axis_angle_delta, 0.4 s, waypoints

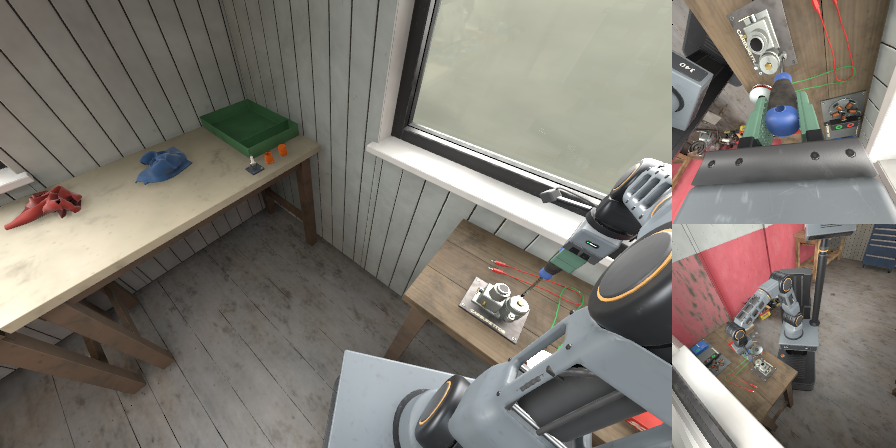R 397 -228 1038, -1 0 -100, 78 -63 -1, 31. Base. Head 12 49. Camera 16 183 1476, 64 14 -75, 21 -98 0

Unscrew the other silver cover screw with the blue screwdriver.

position: 0.0 0.2 -0.4; rotation: -0.01 -0.01 1.00 55.5; gripper: 2.2
base: 0.0 0.0 0.0
head: -0.3 0.0
